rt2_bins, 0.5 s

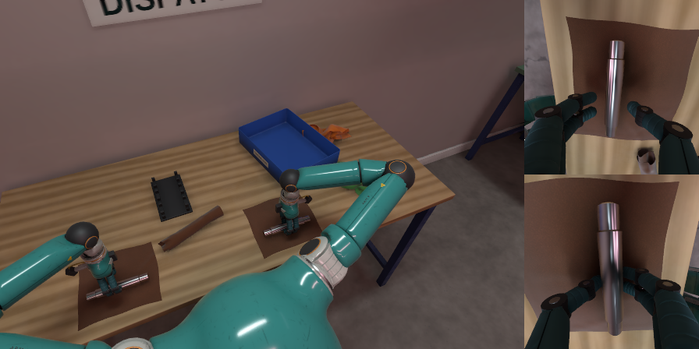R 328 -331 21, -1 0 -100, -99 16 1, 23, tips 0 -20 145, 12 21 147, -12 21 146. L 415 240 65, -1 0 -100, 99 -15 -1, 42, tips 0 31 145, 12 -29 147, -12 -29 147. Base. Camera -181 104 977, 58 -37 -72, -53 -85 1

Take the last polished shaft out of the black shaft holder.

0 128 129 125 128 128 128 235 128 109 137 128 144 135 128 145 135 128 128 128 128 128 128 170 128 128 128 128 128 128 128 128 128 128 128 128
